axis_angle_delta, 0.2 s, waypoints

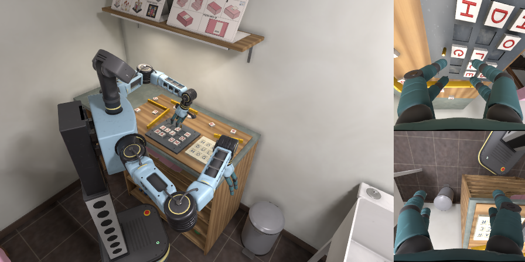R 392 -343 163, 0 0 -100, -50 86 0, 112, tips 19 -66 131, 19 66 131, -19 66 131, -19 -66 131. L 421 213 94, -22 26 -94, -81 -59 3, 42, tips 19 29 131, 19 -29 131, -19 -28 131, -19 28 131. Base. Camera -15 -844 967, 37 68 -64, 90 -44 5

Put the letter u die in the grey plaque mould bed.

right position: 0.0 0.0 0.0; rotation: -0.97 -0.21 0.07 0.1; thumb: 0.0 0.0 0.0; index: 0.0 0.0 0.0; middle: 0.0 0.0 0.0; ring: 0.0 0.0 0.0
left position: 5.5 5.3 -0.4; rotation: -0.09 -0.22 0.97 7.2; gripper: 4.1; thumb: 0.0 0.0 0.0; index: 0.0 0.0 0.0; middle: 0.0 0.0 0.0; ring: 0.0 0.0 0.0
base: 0.0 0.0 0.0
